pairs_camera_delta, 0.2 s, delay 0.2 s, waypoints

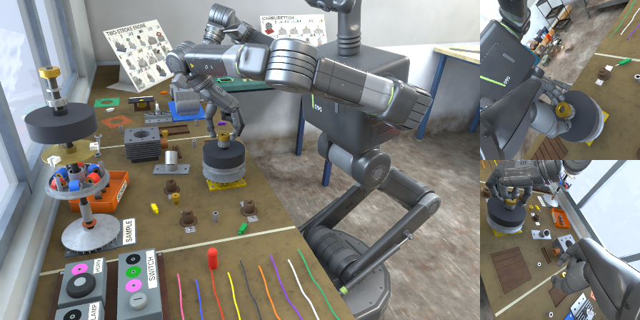R -115 -247 1131, -1 87 49, -63 37 -68, 11, tips 15 28 124, 15 65 125, 6 43 74, -10 40 66, -21 39 59. L -45 -70 946, -2 87 50, -98 -10 14, 39, tips 15 -20 125, 24 -74 125, 7 -73 125, -10 -40 63, -22 -40 56. Base. Camera 555, 1 -87 -50

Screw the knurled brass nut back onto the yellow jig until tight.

R: position x=+0 y=+1 z=+0 rotation rx=+0.1 ry=+0.0 rz=+0.0 grip=+1 thumb thumb_x=+0 thumb_y=+0 thumb_z=+0 index index_x=+0 index_y=+0 index_z=+0 middle middle_x=+0 middle_y=+0 middle_z=+0 ring ring_x=+0 ring_y=+0 ring_z=+0 little little_x=+0 little_y=+0 little_z=+0 | L: position x=+0 y=+2 z=-1 rotation rx=+0.7 ry=-46.8 rz=-27.1 grip=-1 thumb thumb_x=+0 thumb_y=+0 thumb_z=+0 index index_x=+0 index_y=+1 index_z=+0 middle middle_x=+0 middle_y=+1 middle_z=+0 ring ring_x=+0 ring_y=+0 ring_z=+3 little little_x=+0 little_y=+0 little_z=+3 | base forward=+0 left=+0 turn_left=+0.0
